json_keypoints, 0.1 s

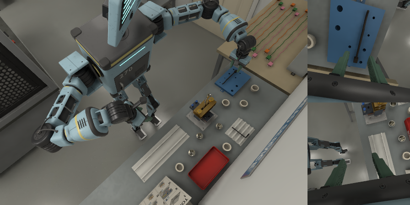R 385 -157 303, 0 50 -86, 100 -1 0, 60. L 477 510 105, 0 -1 -100, -100 0 0, 43. Base. Camera 726 -322 1086, -40 27 -88, 68 72 -9
{"right": {"points": [384.9, -217.6, 406.7, 345.5, -157.1, 302.9, 425.5, -157.6, 303.0]}, "left": {"points": [477.5, 510.5, 225.0, 446.1, 509.6, 105.0, 508.7, 509.7, 105.0]}, "base": [0.0, 0.0, 0.000]}

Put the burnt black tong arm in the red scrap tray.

{"right": {"points": [384.7, -217.7, 406.7, 345.5, -157.2, 302.8, 425.5, -157.9, 303.0]}, "left": {"points": [477.6, 543.1, 203.0, 446.4, 542.4, 83.0, 509.0, 542.5, 83.1]}, "base": [0.0, 0.1, 0.000]}
